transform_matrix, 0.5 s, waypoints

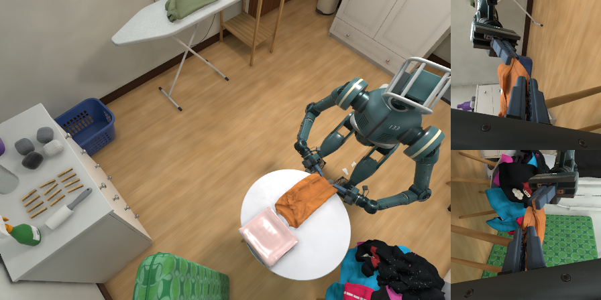R 371 -41 716, 18 96 -22, -17 25 95, 4. L 370 64 714, 7 -95 -29, 12 30 -95, 4. Base. Camera 1215 -14 2134, -34 -33 -88, -73 68 2
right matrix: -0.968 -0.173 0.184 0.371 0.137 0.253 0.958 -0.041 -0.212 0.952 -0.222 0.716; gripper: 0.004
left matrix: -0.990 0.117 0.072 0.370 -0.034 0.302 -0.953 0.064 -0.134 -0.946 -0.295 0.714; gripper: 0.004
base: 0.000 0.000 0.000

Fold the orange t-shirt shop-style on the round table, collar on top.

right matrix: -0.979 -0.034 0.200 0.375 0.185 0.256 0.949 -0.042 -0.084 0.966 -0.244 0.734; gripper: 0.000
left matrix: -0.997 -0.015 0.081 0.374 -0.082 0.316 -0.945 0.065 -0.011 -0.949 -0.316 0.733; gripper: 0.000
